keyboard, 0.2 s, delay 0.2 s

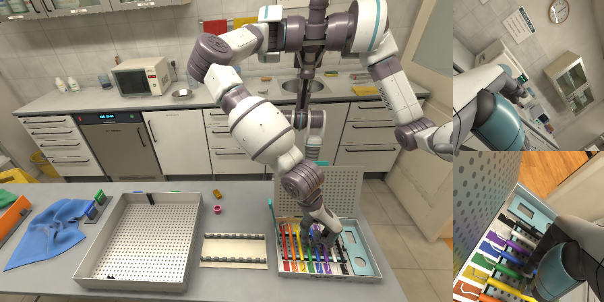R 210 654 378, -29 95 -10, 94 26 -21, 0, tips 21 44 153, 24 74 156, 9 55 93. L 429 293 293, -100 -1 -1, -1 12 99, 119, tips 21 14 152, 30 -130 154, 6 -130 154. Base. Camera 703, -5 60 80, 100 8 0

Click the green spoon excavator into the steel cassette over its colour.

R> a3 f2 s1 thumb 0 2 0 index 0 -1 0
